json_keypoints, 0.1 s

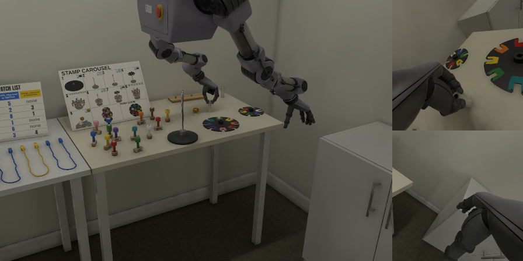R 604 17 890, 0 0 -100, 100 0 0, 96, tips 15 -12 123, 26 105 124, 5 106 125, -16 106 122, -40 102 103. L 457 515 863, 0 0 -100, -94 35 0, 11, tips 15 -33 124, 21 -58 125, 5 -60 125, -12 -43 56, -28 -40 51. Base. Camera -637 -1236 1608, 46 79 -41, 87 -50 1
{"right": {"points": [604.2, 16.7, 1009.9, 546.2, 16.7, 889.9, 662.2, 16.7, 889.9], "thumb": [15.0, -12.0, 123.1], "index": [25.9, 105.4, 124.4], "middle": [5.0, 106.3, 125.3], "ring": [-16.1, 106.2, 121.7], "little": [-39.7, 102.0, 103.2]}, "left": {"points": [457.1, 515.1, 983.1, 442.4, 520.7, 863.1, 471.7, 509.8, 863.1], "thumb": [15.3, -33.0, 124.2], "index": [21.4, -58.3, 124.9], "middle": [5.0, -60.4, 125.3], "ring": [-11.8, -42.9, 55.7], "little": [-27.6, -39.6, 51.2]}, "base": [0.0, 0.0, 0.000]}

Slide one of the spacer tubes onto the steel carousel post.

{"left": {"points": [456.2, 514.6, 990.1, 446.8, 518.2, 870.1, 465.5, 511.3, 870.1], "thumb": [15.5, -41.9, 122.0], "index": [21.5, -55.8, 124.2], "middle": [5.0, -54.5, 123.1], "ring": [-11.6, -43.3, 55.6], "little": [-27.3, -39.2, 51.4]}, "base": [-0.1, -0.1, 0.000]}
